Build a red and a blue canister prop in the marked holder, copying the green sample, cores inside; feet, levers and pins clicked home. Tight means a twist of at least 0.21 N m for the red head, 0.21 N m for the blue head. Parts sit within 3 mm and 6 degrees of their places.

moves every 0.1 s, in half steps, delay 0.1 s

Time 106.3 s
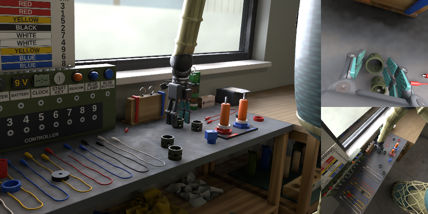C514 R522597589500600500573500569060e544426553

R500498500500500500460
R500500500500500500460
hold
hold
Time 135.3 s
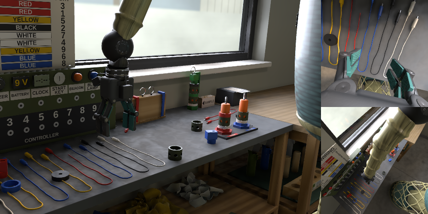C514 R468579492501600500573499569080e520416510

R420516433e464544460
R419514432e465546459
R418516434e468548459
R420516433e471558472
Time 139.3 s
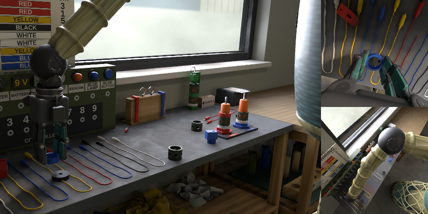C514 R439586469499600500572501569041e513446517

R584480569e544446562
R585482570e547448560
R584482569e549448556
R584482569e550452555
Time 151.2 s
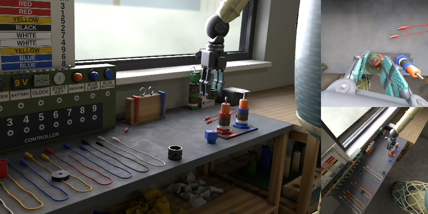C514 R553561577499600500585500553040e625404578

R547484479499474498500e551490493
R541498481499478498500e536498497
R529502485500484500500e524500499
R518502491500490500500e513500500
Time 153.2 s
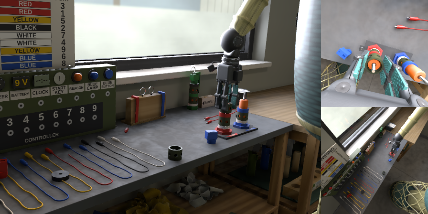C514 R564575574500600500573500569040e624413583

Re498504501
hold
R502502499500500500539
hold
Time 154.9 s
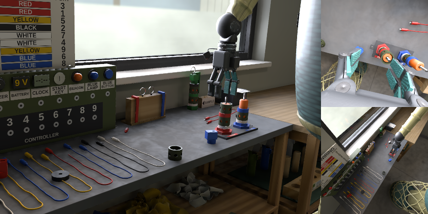C514 R556563561500600501573500569080e615403577

R439532418e391518491
R440536417e389526488
R439538418e388532483
R437540420e398538483
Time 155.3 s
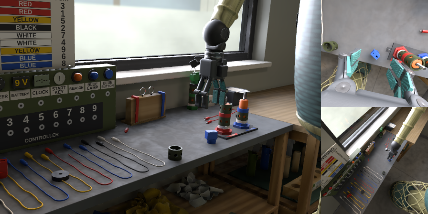C514 R543570544501600501573499569080e590408573

R437538420e404542481
R439538418e407544479
R439538418e406546474
R438538421e412546472
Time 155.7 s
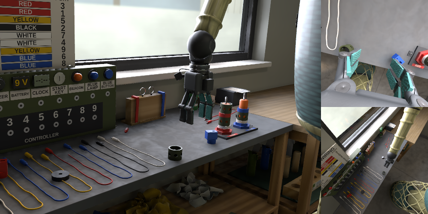C514 R530579526501600500573499569080e568418568

R443534428e425544472
R453530440e439538474
R465520456e457528480
R479512470e473518488
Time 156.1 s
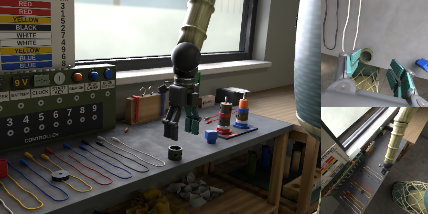C514 R518586511500600500573499569080e554426561

R489506486e489510496
hold
hold
hold
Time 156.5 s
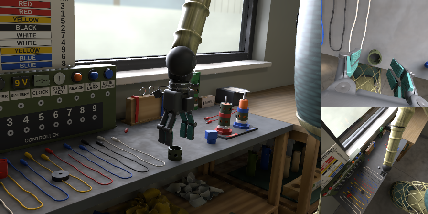C514 R516587508500600500573500569080e552427561

R499512498500500500480
R496528498
R497536500
R498536501
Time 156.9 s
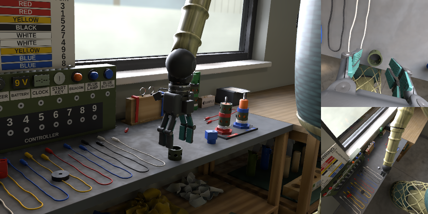C514 R516591508500600500573500569059e550431561

R500530500
R502520499
hold
R500502500
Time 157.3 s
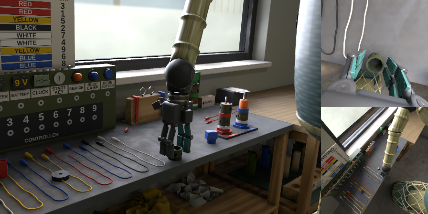C514 R516597508500600500573500569060e548436561

hold
hold
R499500498500500500460
R499500498500498500460
R500498500500498500460
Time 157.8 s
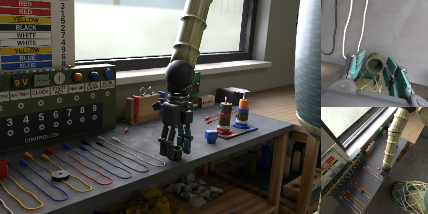C514 R516597508500600500573500569053e548436561

R500498500500500500460
R500496500500502500490
R501482502500500500490
R504464505500500500490
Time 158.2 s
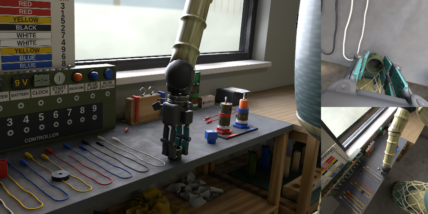C514 R516596508500600500573500569040e549434561

R516452518
R530450532e550452519
R545454551e565454528
R556458565e577452531
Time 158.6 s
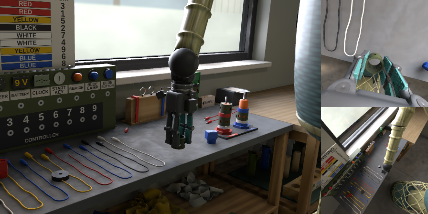C514 R520586514500600500573500569040e559424565

R560458570e585452530
R560458570e585452525
R560458570e587452521
R560460570e589454517
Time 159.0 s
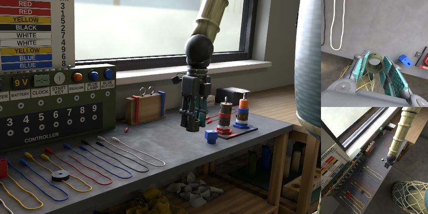C514 R533577530499600500572501569040e579413571

R560458570e592456514
R561458572e597458510
R561458572e600462508
R560460570e603468506
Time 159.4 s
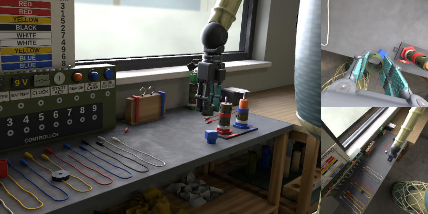C514 R546568545499600500572501569040e601404575

R559458573e606472503
R561460572e610478501
R556468565e597486500
R552480563e587496501
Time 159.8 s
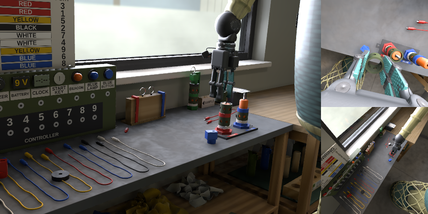C514 R559559561499600500572501569040e626400576

R556490568e582504502
R561496574e585512502
R566500578e584514500
R566500578e577516498
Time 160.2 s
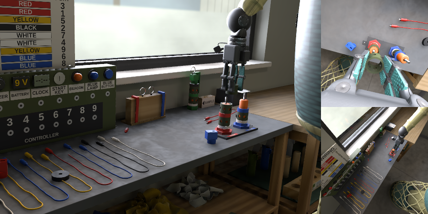C514 R572557577500600499572501569040e646403577

R557500570e563514496
R547500557e549512495
R533500543
R523500526
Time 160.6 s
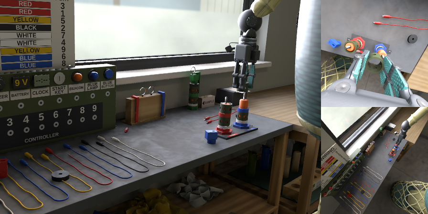C514 R584558591500600499573501569040e658406576

R511500514
hold
hold
R499498498
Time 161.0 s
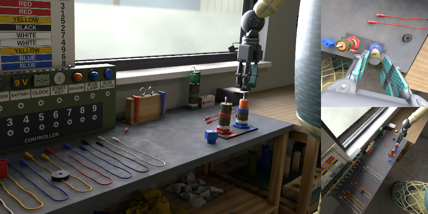C514 R586558594500600500573500569040e659406576

hold
hold
R501514502
R502532503
R502540503e492528519
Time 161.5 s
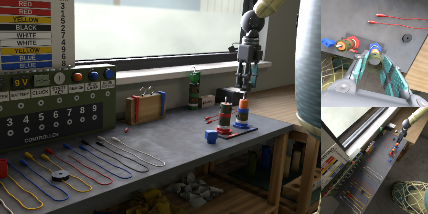C514 R586560594500600500573500569040e657408577

R501540502
R500534500
R499526498
R498528497
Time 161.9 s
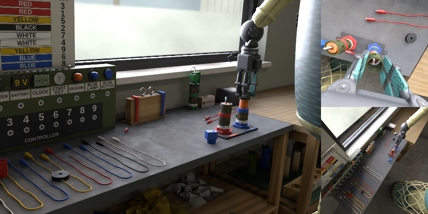C514 R586568595500600500573500569040e654413581

R500534497e488524514
R502532499
R500522500
R500510500
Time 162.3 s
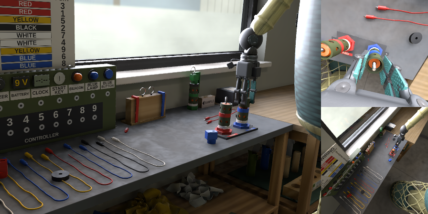C514 R586575594500600500572500569040e651417583

hold
hold
R499498498
hold
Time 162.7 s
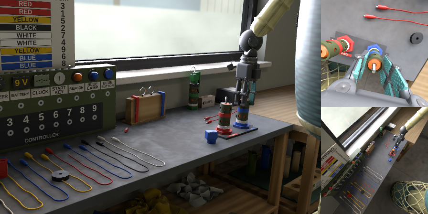C514 R586575594500600500573500569040e651417583

hold
hold
R499498498500500500540
R500500500
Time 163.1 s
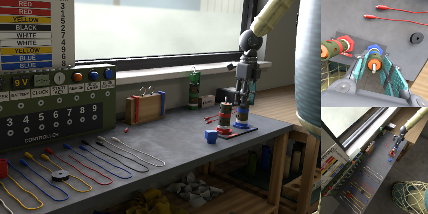C514 R586575594500600500573500569040e651417583

R500500500
hold
hold
hold
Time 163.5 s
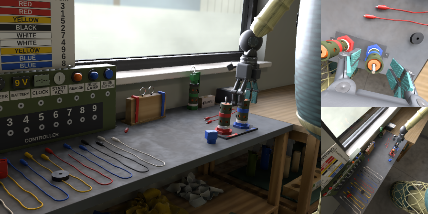C514 R586576594500600500573500569080e651417583

R500492500
R502476506
R504456515e530480484
R505440526e542476480
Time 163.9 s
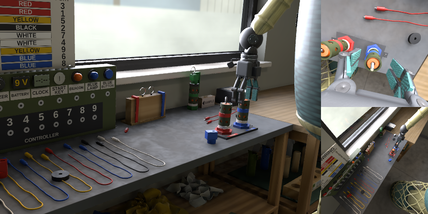C514 R587571596500600500573500569080e655414581

R510442538e544482481
R509466551e534500491
R512492557e524518502
R512514561e516530510
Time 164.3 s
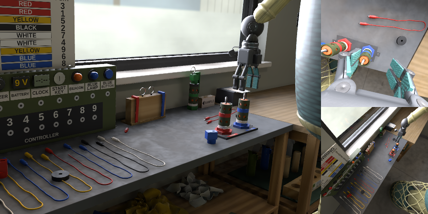C514 R589562607500600500573500569080e663414579

R512532561e508542517
R515554565e501558524
R516568569e497570528
R515576572e492574529
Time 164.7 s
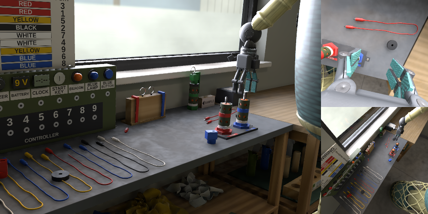C514 R592573621500600499573500569080e663427584

R515574567e490570526
R513564559e486560521
R511550547e487548515
R506534531
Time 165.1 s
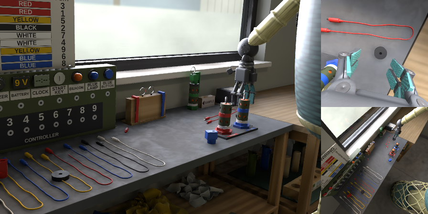C514 R595588635500600499573501569080e661440589

R502518516
R498504504
R498498497
hold
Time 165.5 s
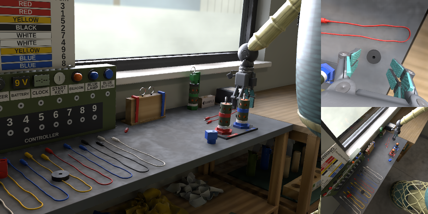C514 R595591638500600499573501569080e659442590

hold
hold
hold
R494498492
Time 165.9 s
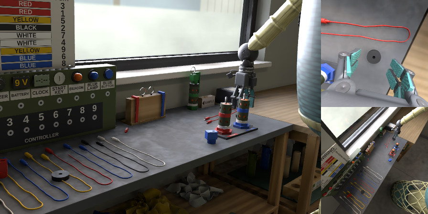C514 R595590638500600500573500569080e658440589

R493496491
R494498492
hold
hold
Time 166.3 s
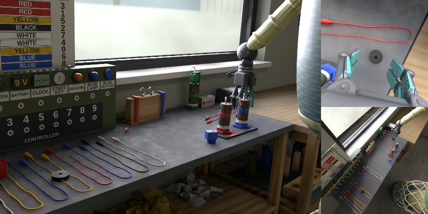C514 R594590637500600500573500569080e658440589

R500500497
R502502499500500500480
R500512500
R500526503
